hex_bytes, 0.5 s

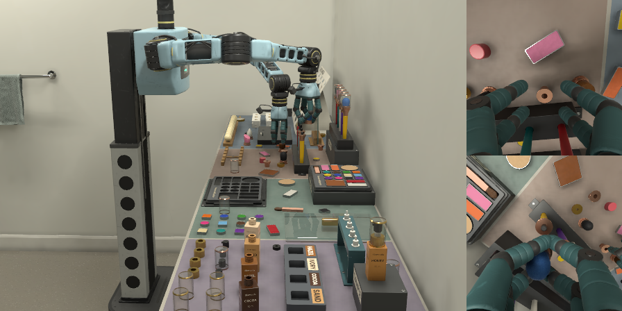R 254 415 1938, -1 100 0, -66 -1 75, 0, tips 21 2 127, 19 9 133, -19 -2 127, -19 -10 132. L 173 534 2137, 0 100 0, 19 0 98, 37, tips 19 26 131, 19 -27 131, -19 -27 131, -19 27 131. Base. Camera 1424, 0 27 96, 100 2 0

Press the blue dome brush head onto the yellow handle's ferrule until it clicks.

93282892A7FC8047E3FEE800800800800800800800800800800800800801805800800800800AC0800800800800800800800800800800800800800800800
